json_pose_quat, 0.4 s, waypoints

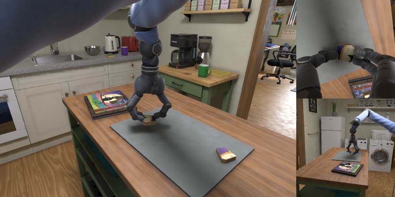R 653 -123 63, -2 1 -100, -85 53 2, 39, tips 0 -32 159, 15 30 160, -15 30 160. Base. Camera 259 -584 403, 60 70 -39, 76 -65 0
{"arm": {"position": [0.653, -0.123, 0.063], "rotation": [0.006, 0.486, -0.874, -0.010], "gripper": 0.039, "thumb": [0.000, -0.032, 0.159], "index": [0.015, 0.030, 0.160], "middle": [-0.015, 0.030, 0.160]}, "base": [0.000, 0.000, 0.000]}

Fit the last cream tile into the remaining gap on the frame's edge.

{"arm": {"position": [0.680, -0.007, 0.064], "rotation": [0.003, 0.528, -0.849, -0.012], "gripper": 0.035, "thumb": [0.000, -0.029, 0.158], "index": [0.015, 0.028, 0.159], "middle": [-0.015, 0.029, 0.160]}}
